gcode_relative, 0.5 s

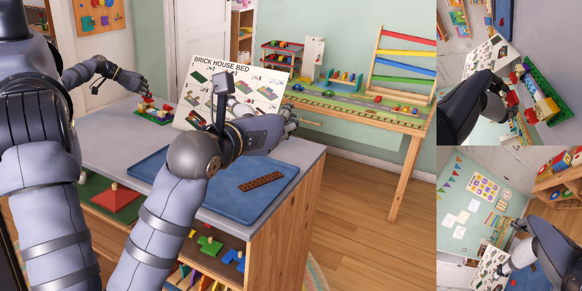R 442 -242 1174, 40 92 3, 90 -39 -19, 96, tips 15 -12 123, 21 106 124, 4 106 125, -13 107 122, -28 104 102. L 438 670 877, 70 31 -64, -40 91 0, 15, tips 15 -26 124, 15 -66 125, 7 -45 63, -10 -43 55, -22 -42 51. Base. Camera 123 -782 1421, 36 80 -47, 92 -40 2

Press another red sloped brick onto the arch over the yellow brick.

T2 G91 G1 X-13.6 Y28.0 Z-26.9 A0.1 B0.7 C0.3 S0.1
T2 M100 (thumb) -0.9 -1.1 -0.6
